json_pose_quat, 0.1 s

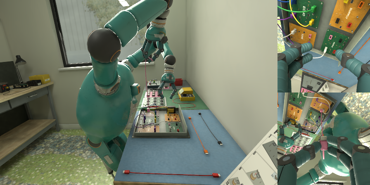R 278 -215 449, -23 39 -89, -86 -51 0, 9, tips 0 -13 145, 12 14 146, -12 13 147. L 356 9 184, -14 -32 -94, 96 21 -21, 42, tips 0 30 145, 12 -29 146, -12 -29 147. Base. Camera 305 -937 501, -13 95 -28, 99 11 -8
{"right": {"position": [0.278, -0.215, 0.449], "rotation": [0.115, -0.846, 0.479, 0.203], "gripper": 0.009, "thumb": [0.000, -0.013, 0.145], "index": [0.012, 0.014, 0.146], "middle": [-0.012, 0.013, 0.147]}, "left": {"position": [0.356, 0.009, 0.184], "rotation": [0.045, 0.606, 0.775, -0.172], "gripper": 0.042, "thumb": [0.000, 0.030, 0.145], "index": [0.012, -0.029, 0.146], "middle": [-0.012, -0.029, 0.147]}, "base": [0.000, 0.000, 0.000]}

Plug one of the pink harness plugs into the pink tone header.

{"right": {"position": [0.305, -0.181, 0.479], "rotation": [0.110, -0.816, 0.544, 0.162], "gripper": 0.000, "thumb": [0.000, -0.002, 0.140], "index": [0.012, 0.005, 0.143], "middle": [-0.012, 0.004, 0.143]}, "left": {"position": [0.368, 0.019, 0.192], "rotation": [0.058, 0.573, 0.800, -0.166], "gripper": 0.041, "thumb": [0.000, 0.029, 0.145], "index": [0.012, -0.028, 0.146], "middle": [-0.012, -0.028, 0.147]}}
